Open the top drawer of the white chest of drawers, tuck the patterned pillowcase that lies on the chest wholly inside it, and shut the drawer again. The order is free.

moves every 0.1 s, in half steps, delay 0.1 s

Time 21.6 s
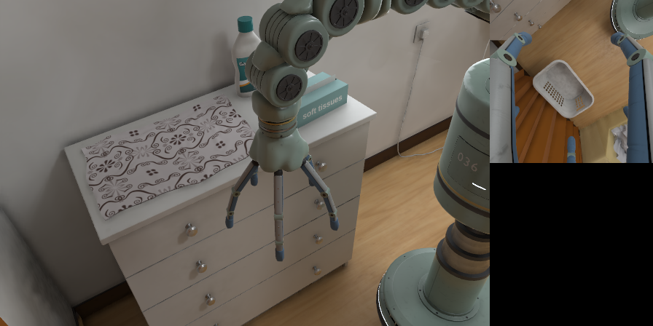C541 R504641382500600500551500414182t500400692i595469692m559581692r441581692l405469692e548547404

hold
R503504504502498500500t500506500i494502500m497495500r503495500l506502500
R508510513504498500500t500512500i489504500m493491500r507491500l511504500
R515520528510496501500t500511500i489503500m493491500r507491500l511503500
R523532541516492504500t500508500i490503500m494491500r506491500l510503500
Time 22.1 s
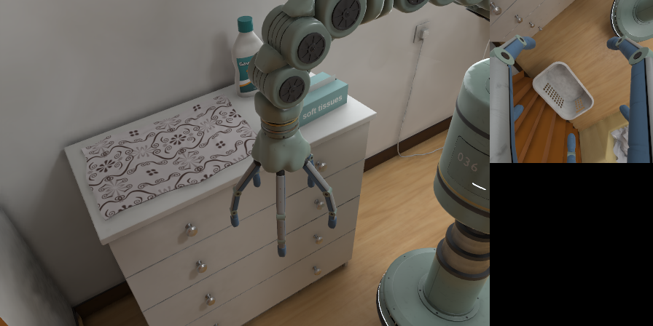C541 R505644386499600504552503415165t500412692i584473692m552572692r448572692l416473692e550546403

R531542554522490505500t500505500i490503500m494491500r506491500l510503500
R538548569526488505500t500505500i490503500m494491500r506491500l510503500
R539554575528486505500t500506500i490503500m494491500r506491500l510503500
R543556576527486507500t500508500i490503500m494491500r506491500l510503500
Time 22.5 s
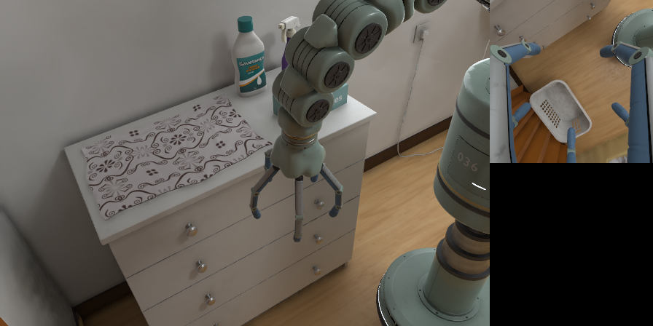C541 R513654401494598521559520422141t500419692i571477692m544560692r456560692l429477692e556547400

R543556574527486507500t500508500i490503500m494491500r506491500l511503500
R543556576530486506500t500509500i489503500m493491500r507491500l511503500
R543558576530486506500t500509500i489503500m493491500r507491500l511504500
R543558574528488505500t500509500i489504500m493491500r507491500l511504500
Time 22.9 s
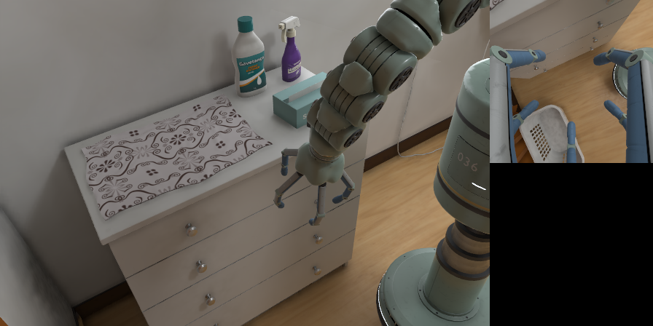C541 R522667419486591539566538435113t500431692i557481692m535548692r465548692l443481692e564554394

R543558576528488505500t500509500i489504500m493491500r507491500l511504500
R543558578528486505500t500510500i489504500m493490500r507490500l511504500
R543558576527486507500t500510500i489504500m493490500r507490500l512504500
R543558576527486507500t500510500i488504500m493490500r507490500l512504500
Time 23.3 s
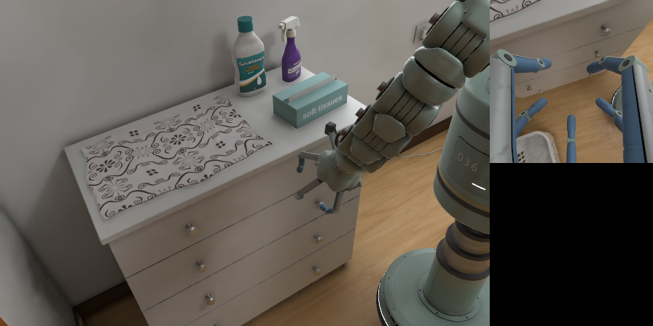C541 R531679437477580555569553451084t500445692i543486692m526536692r474536692l458486692e573570387

R541558576528486505500t500512500i489504500m493491500r507491500l511503500e547598482
R543558578530486506500t500512500i495502500m497495500r503495500l505502500e540602489
R543558578530488506500t500512500i496501500m498497500r502497500l503501500e534604500
R543560576528488505500t500502499i496501499m498497499r502497499l504501499e521602511
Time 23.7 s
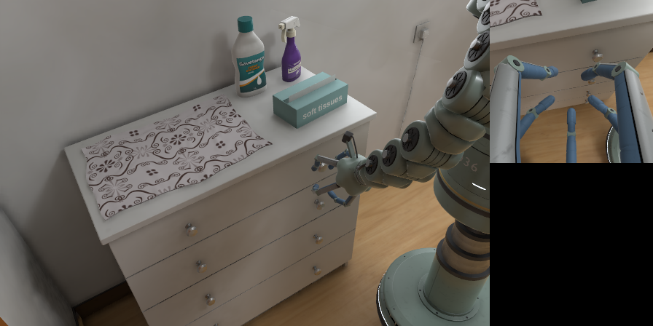C541 R539691455467565569571565472060t500460692i533489692m520528692r480528692l467489692e583593385

R543558576526488505500t500511497i481506495m489485495r511485495l518506495e506600519
R539556571526488505500t500504500i501500500m500501500r500501500l499500500e494598533
R534550563521488507500t500503501i506498501l494498501e485590538
R528542550517490506500t500499501l491497502e481578538
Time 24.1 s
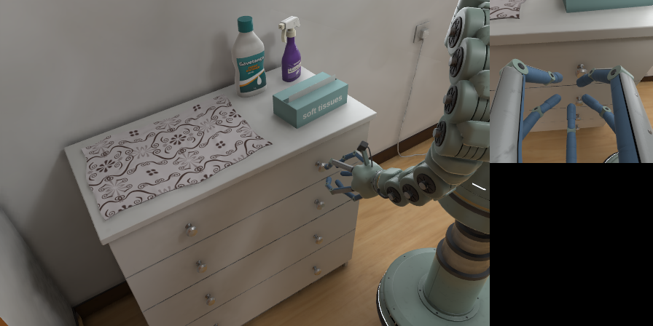C541 R548702471458550576570571491051t500466691i529491691m518525691r482525691l471491691e582614391

R518530534512492503500e482558532
R509518523508496501500e485538524
R506510513504498500500e493520511
Re498508502
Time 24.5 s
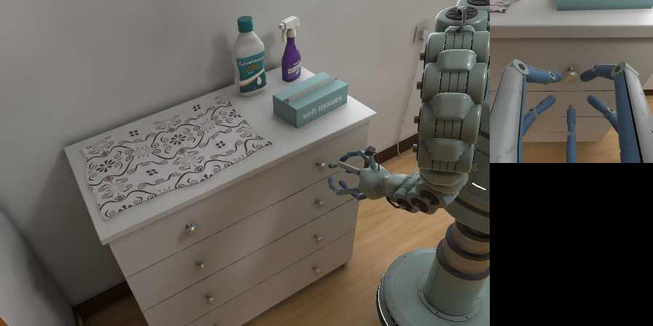C541 R550706477455544577569573499055t500467691i532490691m520527691r480527691l469490691e579623397

hold
hold
Rm500499500r500499500
R495504507t500504500i496501500m497496500r503496500l504501500
R490510519
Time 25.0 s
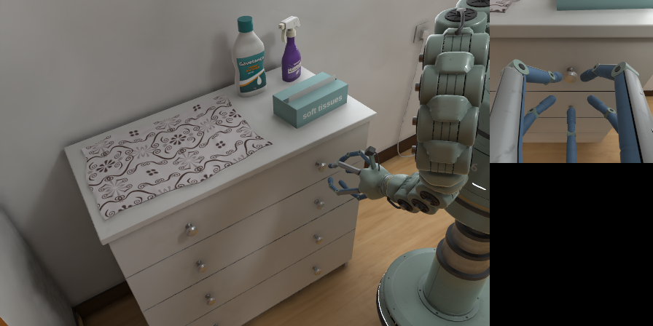C541 R550706477454544577569573499054t500467691i531490691m519527691r481527691l469490691e578624397

R479520536t500504500i496501500e456518545
R472526547t500508498i489504497m493490497r507490497l511504497
R469526551t500501500i499500500m500499500r500499500l501500500
R472526547i502499501
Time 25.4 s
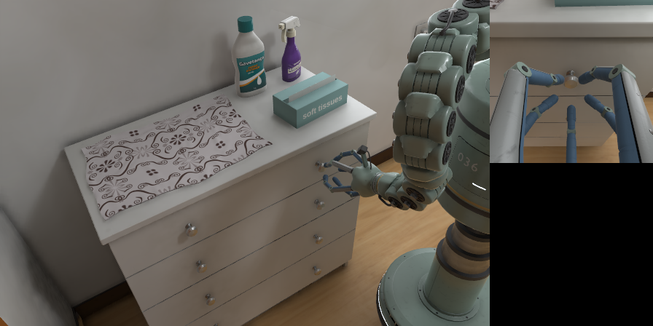C541 R545711485455544578569572499035t500475690i522493690m513518690r487518690l478493690e568628410

R477518537
R485512524t500502501i499500501m499498501r501498501l501500501
R492508513t500504500i496501500m497496500r503496500l504501500
R495504507t500505500i495501500m497496500r503496500
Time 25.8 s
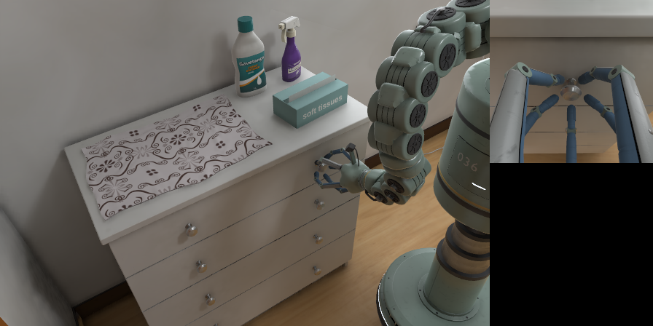C541 R541715492455544578569572499039t500474692i525492691m515521692r485521692l475492691e564631420

R498502504t500505500i495502500m497495500r503495500l505501500
R498502502t500505500i496501500m497496500r503496500l504501500
R498502504t500505500i495501500m497495500r500499500l504501500
Rt500500499i495501500m500500499l499500500
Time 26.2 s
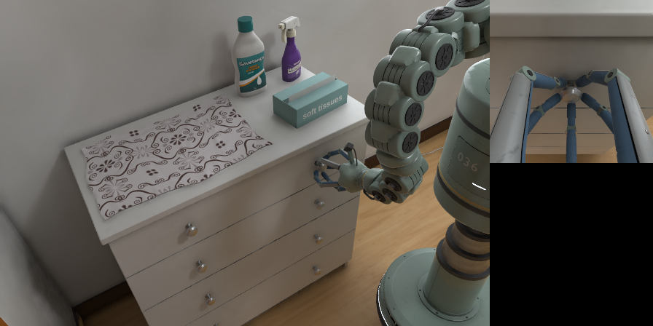C541 R540715493455544577569572499030t500479692i519494691m512517692r487517692l479493692e563631421

R500502504t500499500i495501500m500500499
Ri495502500
Ri495502500
R498500500i499500500
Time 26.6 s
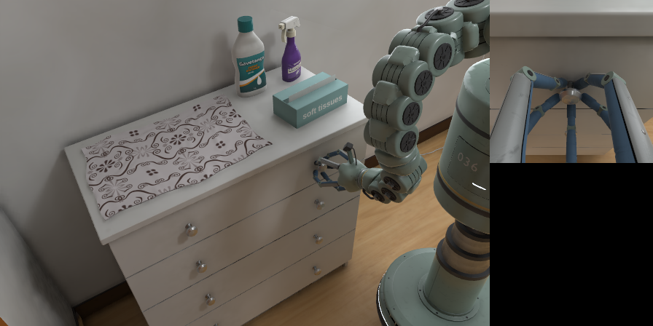C541 R540716494455544577569572499030t500479692i514495692m512517691r487518692l478493692e563631422

Rt500515494i480506490m488483492r513482491l520507492
Rt500529487i463512479m477468481r524467480l539513481
Rt500529486i460513476m475466478r525466478l541513479
Rt500530485i457514474m473463475r527463475l544514475
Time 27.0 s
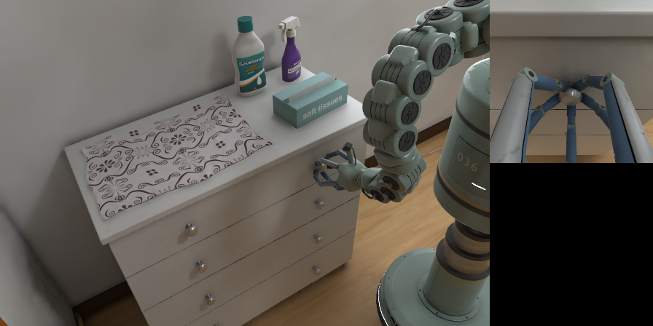C541 R540716494455544577569572499022t500484690i511496690m510514690r490514690l481494691e563631423

R503498492t500533483i454515470m471460471r530459471l549516471
R503498490t500534482i452516468m470459469r531457469l551517469
R506498485i452516469
R511498477i453515470l550516469
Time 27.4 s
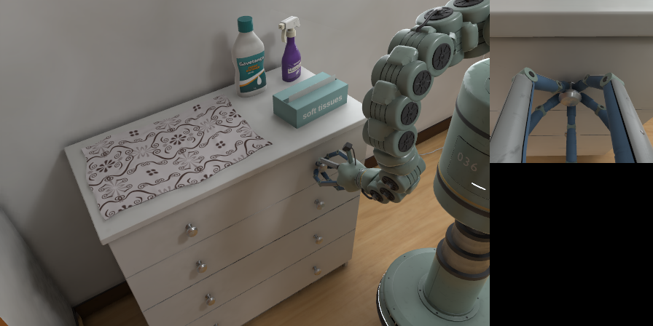C541 R540716494455544578569573498020t500485689i511497689m510513690r490514690l482494691e563632422

R521498460
R531498445i452516468
R539498428
R542498423
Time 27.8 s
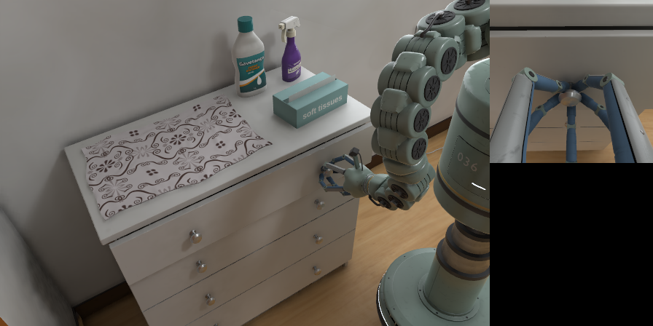C541 R546716485456544578569572498019t500485689i510497689m509512690r490514690l482494691e568632412

R544498421
R544498421t500534482i453515469m471460470
R542498421e557498414
R542498421e561496413
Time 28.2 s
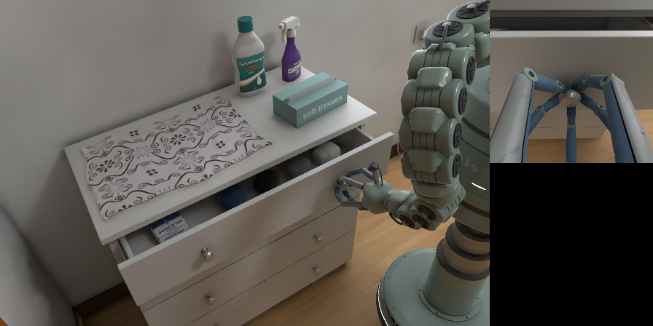C541 R555716469456544578569573498019t500485689i510497688m509512690r490514690l482494690e579632395

R542498419e565494415
R544498419
R542498421i454515470m472461470r531457468e565492430
R539498426
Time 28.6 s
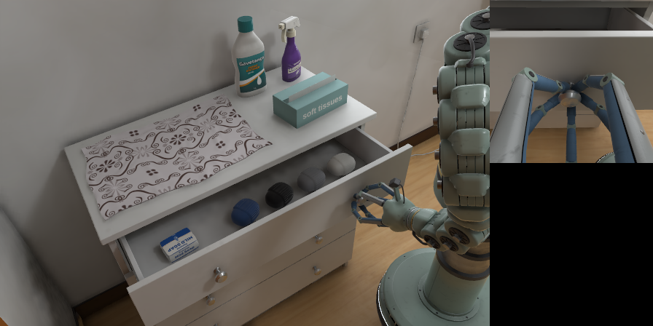C541 R564716453456544578569572499019t500485689i510497688m508512690r490514690l482494690e591631379

R532498437
R524498451e539494463
R516498466e530494468
R511498475e523494475
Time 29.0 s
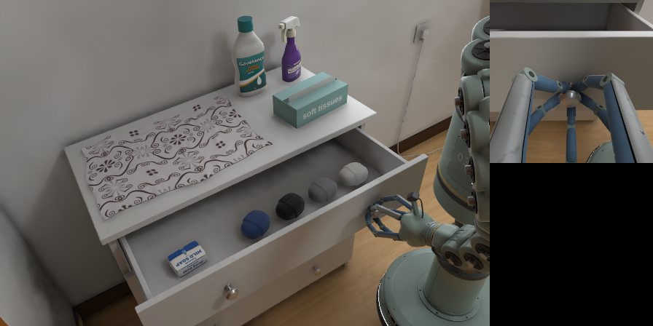C541 R570716444456543578569573499018t500486688i510497688m508512690r490514690l482494690e598631371

R506498485t500533483i454515472e518496484
Re511496491
R501498492
hold
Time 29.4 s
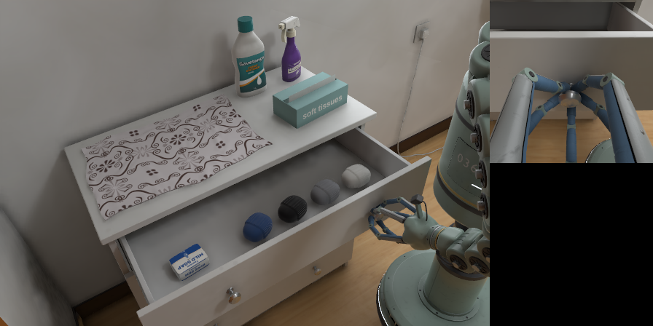C541 R571716442455543578569573499018t500486688i510497688m508512690r490514690l483494690e600631370

R500500500500500500500
Ri455515472m471462471r531456467
hold
hold
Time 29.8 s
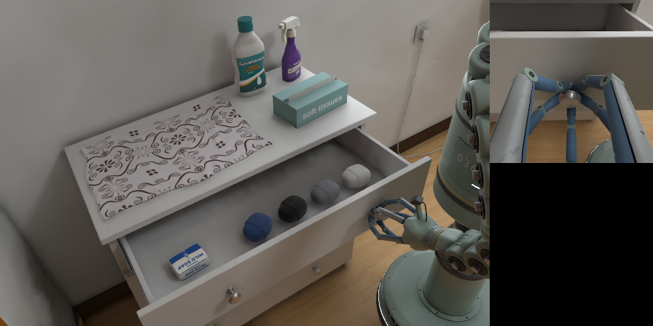C541 R571716443456543579568573499018t500486688i509497688m508511690r490514690l483494690e599631370

Rt500528486i461512478m475468476r527461473l543514475
Rt500512495i483506493m489486492r512482492l519507492
Rt500499500i500500501m500500501r500500501l500500501
Rt500499500i501500500m500501500r499501500l499500500
Rt500499500i502499500m501501499l499500499
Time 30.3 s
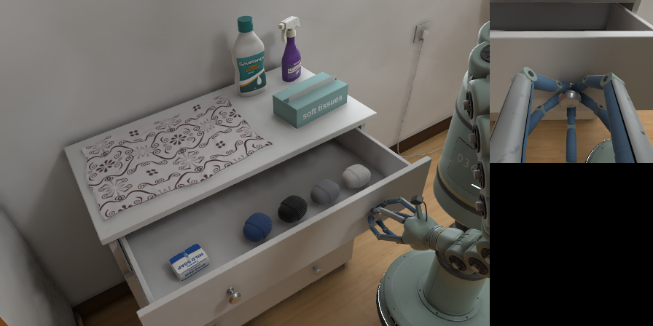C541 R571716442456543579569573499022t500484689i511497689m510513691r488516691l480494692e600631370

Rt500498500i502499500r499501499l499500499
Rt500495500i505498500m502503499r498503499l497499499
Rt500487502i513496502m507509501r495507500l492498500
Rt500484503i513496502m508511501
Rt500483504i510497502m505507501
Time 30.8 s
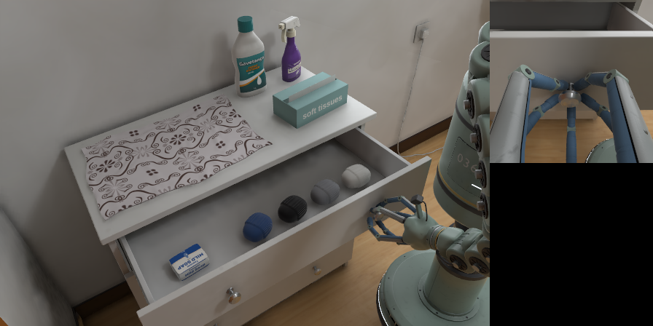C541 R571716442455544578569573499036t500479688i519494689m515520691r484521691l474492691e600631370

Rt500484504i509497502m501502500
R498496500t500487504
R499494496500498500500t500497502i499500500m497496499r503496499l505502499
R503492488t500509499i485505496m491488496r509488496l515505496
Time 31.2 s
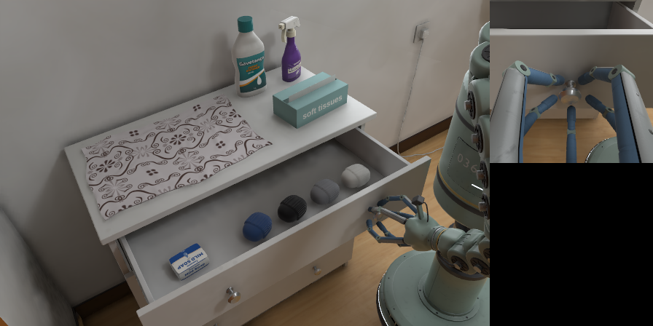C541 R571716441455543578569573499047t500470691i528491691m517524691r483523691l472491691e601630369

R510488481t500519494i473509490m485479491r515479491l525508491
R518482470498500500500t500498501i506498502m503505502r497505502l494498502
R521474462i510497503m505507503l492497502
R507456473492506501500t500484504i519494504m510514504r488516505l484495503e530438486
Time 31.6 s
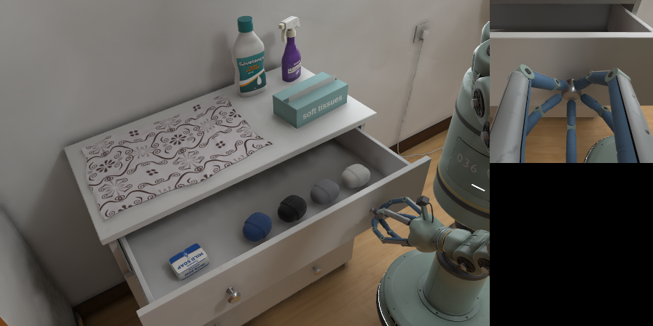C541 R574712436454544577569573499032t500476690i520494690m513518689r488517689l479493690e607625365

R487438494485514504500t500490501m506509501r493509501e522414489
R473428507481518506500t500494500i506498500e517404480
R469420506477518505500e507398479
R467414508473520505500e491388495
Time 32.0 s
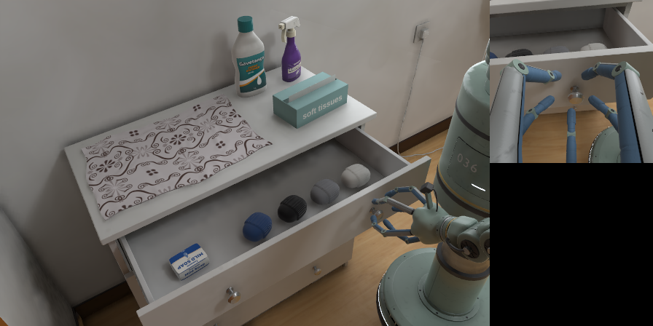C541 R571699435460552575566574484060t500464692i535489692m521529692r479529692l466489692e611605362

R462416515471522504500
R453424522471522506500
R443438533473522507500
R434448540475522507500
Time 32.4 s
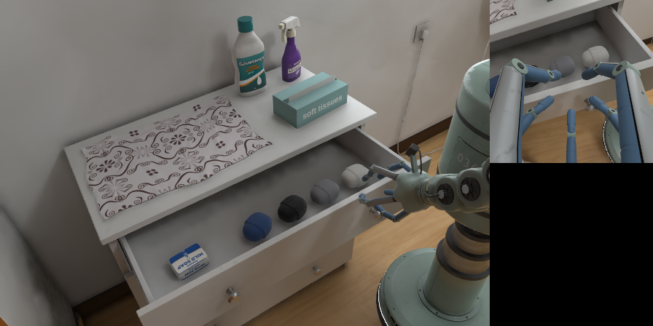C541 R562683438470567567558569457060t500464692i535489692m521530692r479529692l466489692e599580369

R426460547475520507500
R421474553475520507500
R414482558475518507500
R410488561475518507500
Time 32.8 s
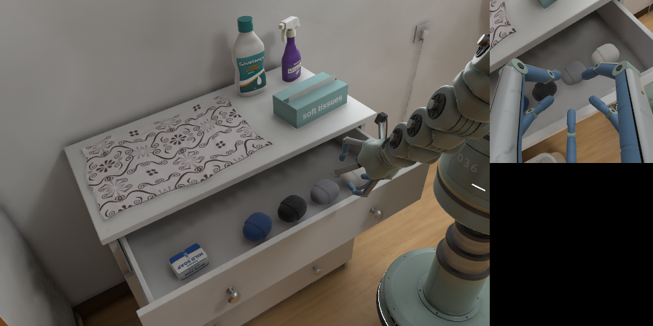C541 R546676448478579557547560435060t500464692i535489692m521530692r479529692l466489692e577565390

R409490563475518507500
R411492565475518507500
R409492565473518509500
R411492565473518509500
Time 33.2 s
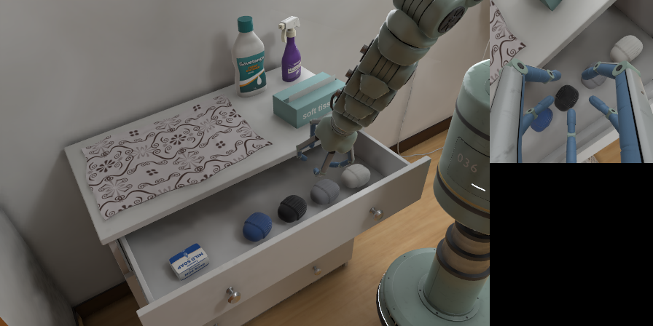C541 R527674461482588543534547418060t500464692i535489692m521530692r479529692l466489692e558555421

R407492565475518509500
R409492565475520507500
R411492565475520507500e469510621
R411492563477518509500
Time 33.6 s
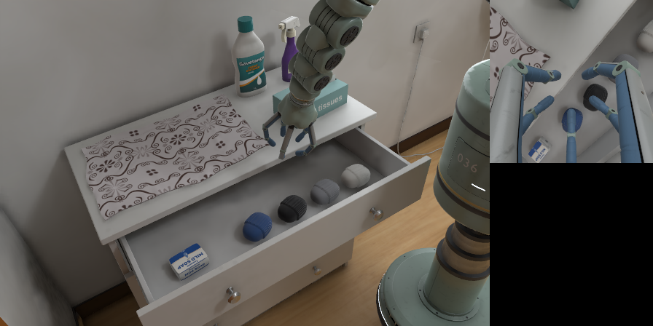C541 R507672474483595527518530406060t500464692i535489692m521530692r479529692l466489692e548554453

R413496564477518507500
R417498564477518505500e465546566
R424508561481516506500e464556548
R425516551487512506500e463564538
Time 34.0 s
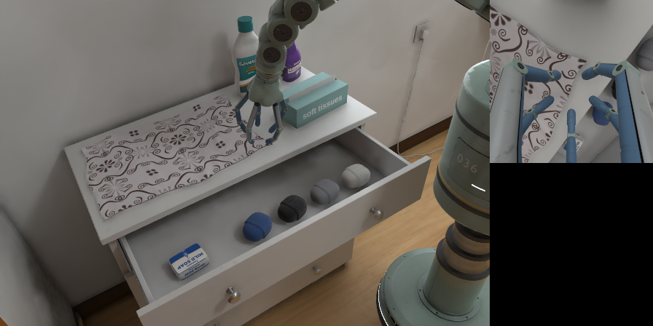C541 R489670488482598512504513401060t500464692i535489692m521530692r479529692l466489692e542563468

R434526542491508505500e464576530
R441534539e468582530
R452536530e475584521
R463536524500500502500
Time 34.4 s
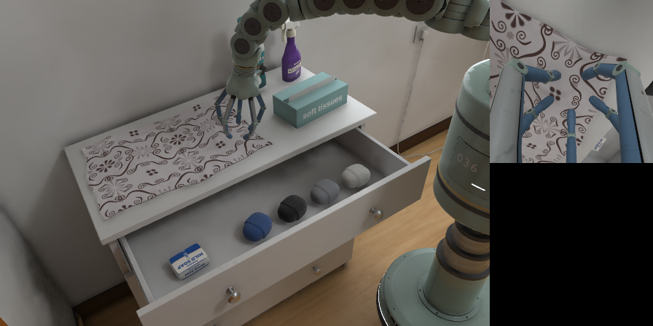C541 R475676497482598507499507400060t500464692i535489692m521530692r479529692l466489692e534581474

R474528517e492572519
R485520510
R494510503
R496504500500500502500
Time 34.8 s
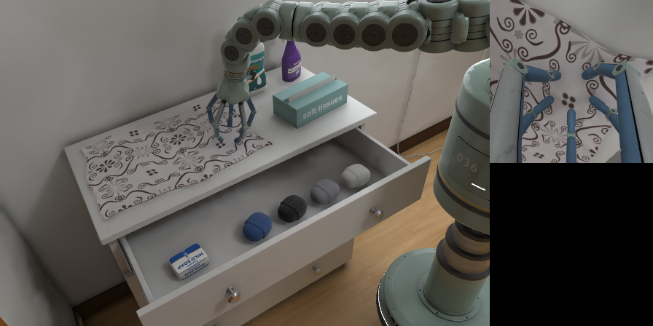C541 R470680500481598507499507400060t500464692i535489692m521530692r479529692l466489692e533595477

R500502502
hold
hold
hold
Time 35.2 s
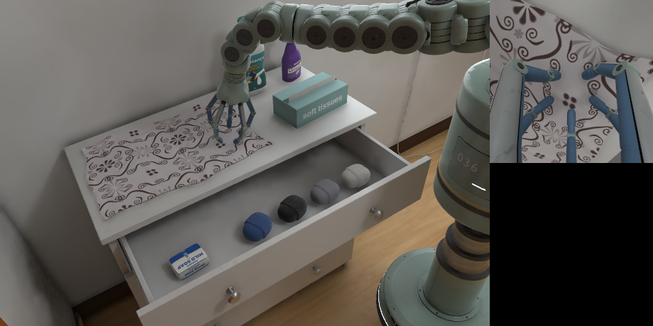C541 R470681500480598507499507400060t500464692i535489692m521530692r479529692l466489692e533594477

R500502500
R500506500
R500510500e501510508
R500512500e501510506
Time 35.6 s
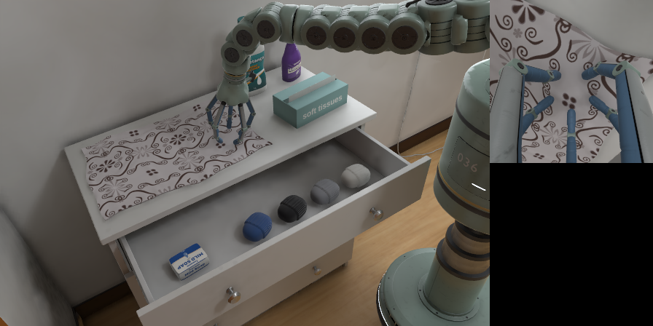C541 R470682500480598507499507400060t500464692i535489692m521530692r479529692l466489692e533595478

R502512500
R500512498
R500512500
R500500500
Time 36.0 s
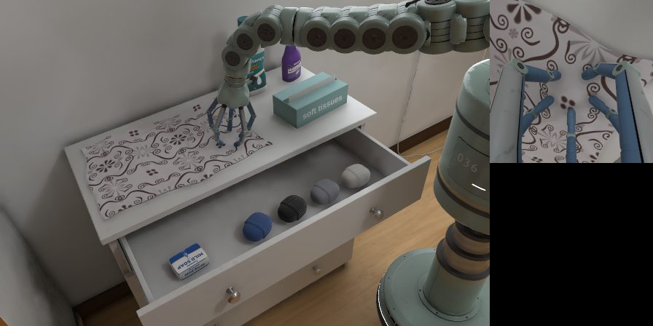C541 R470684500480598507499507400060t500464692i534489691m521529691r479529692l466489692e533596478

hold
hold
hold
hold
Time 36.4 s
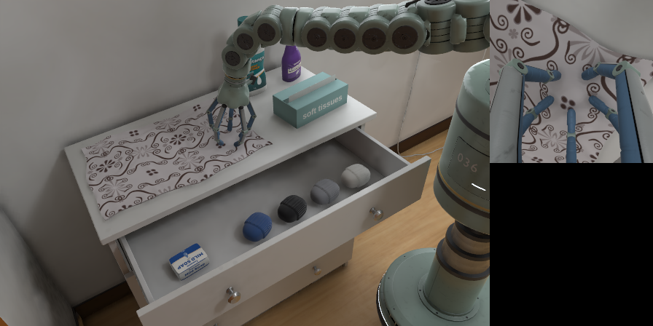C541 R470683500480598507499507400060t500464692i534489691m521529691r479529692l466489692e533595478

hold
R498502500t500504500i497501500m498497500r502497500l504501500
R498504500t500510500i491503500m495493500r506492500l509503500
R500506500t500513500i488504500m493490500r507490500l512504500
R502506500t500513500i489504500m493491500r507490500l512504500
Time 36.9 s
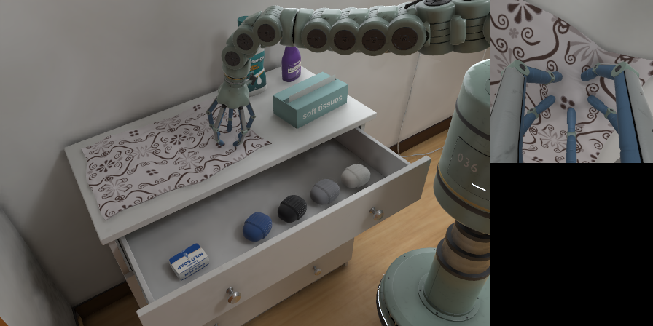C541 R470684500480598507499507400046t500471692i528491691m517524691r483524692l472491692e533596478

R500506500t500513500i489504500m493491500r508490500l512504500
R498506500t500512500i489504501m493491501r508490500l512504500
Rt500506499i491503500m494492500r504495499l506502499
R500506502t500503499m497496500r503496499l504501499
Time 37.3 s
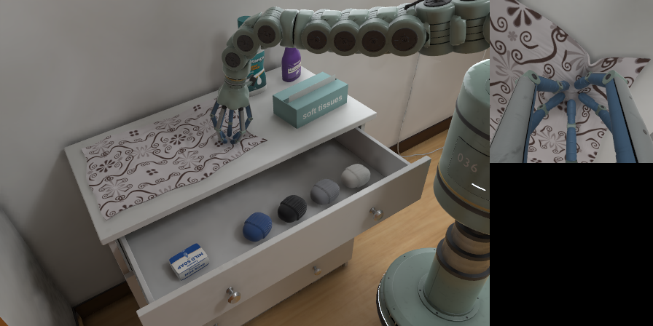C541 R470684500480598507499507400014t500488692i513496692m508511691r492511692l487496692e533597478

Rt500508497i491503496m494492496r506491496l511503496
Rt500521491i475508487m485479487r516478487l527509487
R500506500t500531484i464512478m477468478r523469478l540513477
Rt500523488i473509484m482475483r517476484l531510482
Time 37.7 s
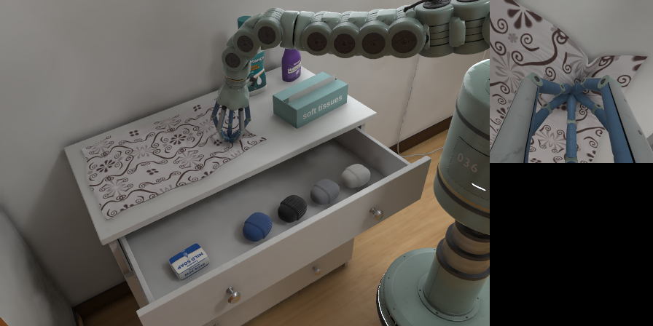C541 R470685500480598507499507400001t500493690i504499688m505506689r497504688l494498690e534598478

R500502500t500519491i479507489m485480488r514481489l525508487
Rt500521490i476508487m483477486r516478486l528509484
Rt500533481i462512474m474465473r525466473l543514471
Rt500535479i459513471m472462469r527463470l546515468
Rt500535479i458514471
Rr527463470l546515468
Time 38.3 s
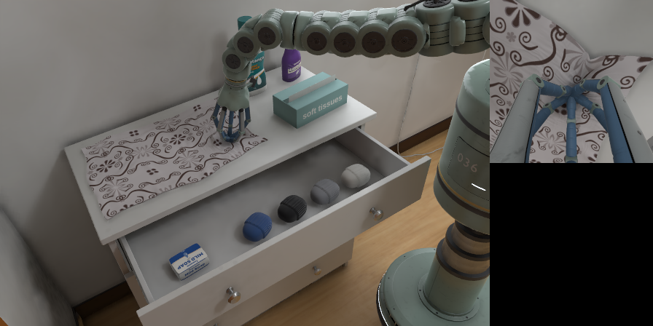C541 R470685500480598507499507400000t500494690i503499687m504505688r498503688l495498689e533598478

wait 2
R500494500
R498482498
R497460492500500502500
R498442486
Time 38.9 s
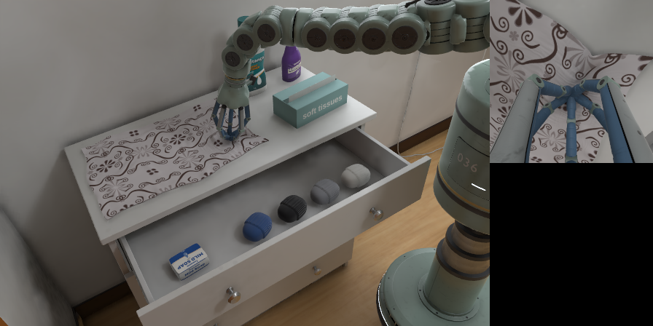C541 R469681499480598507499507400000t500494690i503499687m504505689r498503688l495498689e533592477

R499422480500500504500t500500502i504499504m501501503r498502503l499500502e510410503
R500446486500500504500t500501502i503499504r499501503l501500502e511434505
Ri502499503m499499502
Rt500507499i498501501m496495500r502497501l506502500
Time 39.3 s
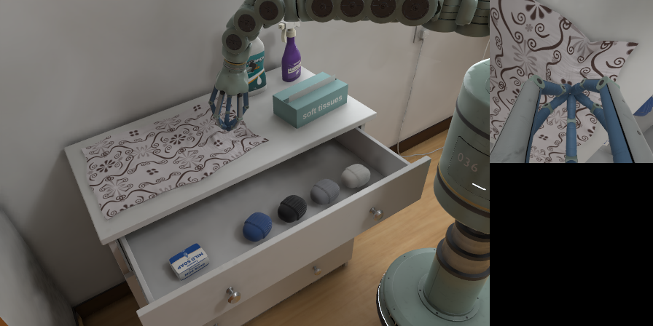C541 R469671496477597507498507400005t500491693i506498691m506509692r496506691l491497692e535578477

R498500502i497501500m496494499r503496500
Rt500509496i494502498m494492496r504494497l510503496
Rt500510496i493502497m493491495r505493496l511504495
Rt500510496
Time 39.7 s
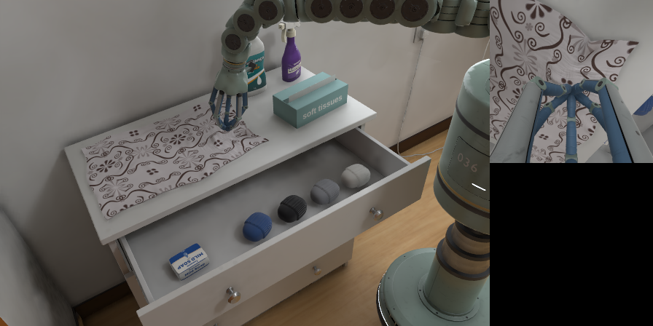C541 R469671496477597507498506400002t500492693i505498691m505507693r497505692l492498693e535579477

hold
R500502500t500504497i499500499m497496497r502498498l504501497
Rt500488499i514495501m506508499r493510500l489496499
R504506502t500476499i527491501m514519499r485521500l476492499
R505510507500500498500t500474499i527491500m515520499r484522500l475492499
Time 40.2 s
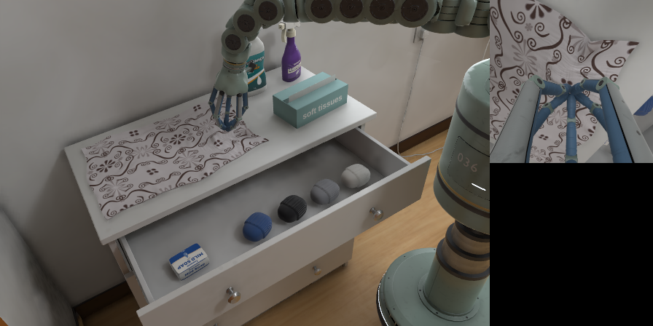C541 R469671496477597507498506400015t500485692i513496691m508512692r493510691l486496692e535579478

R505512509
R505516507498502498500i506498500m504505500
R505516507t500499500
R505518509500500498500r499501500
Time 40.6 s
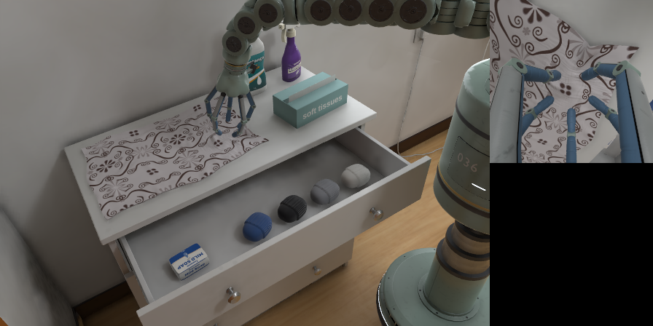C541 R470674498479598506498506400059t500463691i535489691m521529691r479528691l465489691e535582479

R507516509500500498500
R507516507l501500500
R505516507500500498500
R505516507
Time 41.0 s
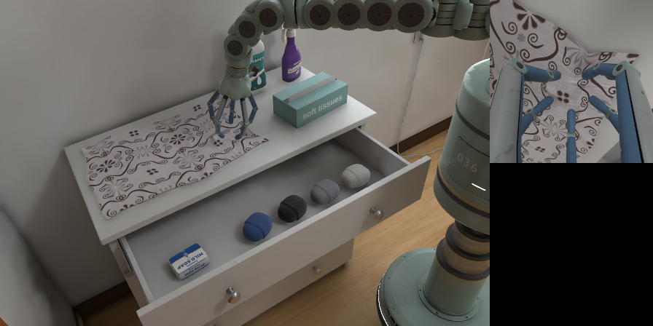C541 R472677500480598506498506400060t500463691i535489692m521529692r479529691l465489691e535585480

R503514506498502498500
R505510509498502498500
R505510505
R504508502
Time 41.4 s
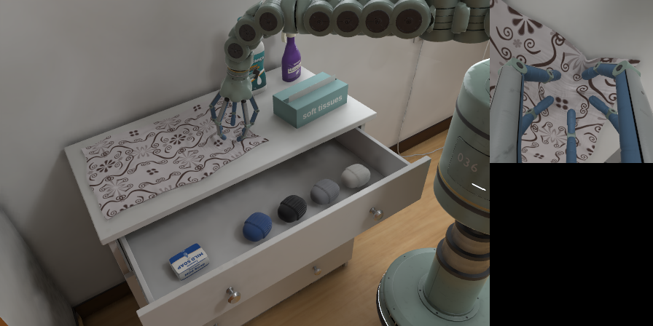C541 R473680501482598506497505400060t500463691i535489692m521529692r479529691l466489691e535589481

hold
hold
hold
hold
R500504500
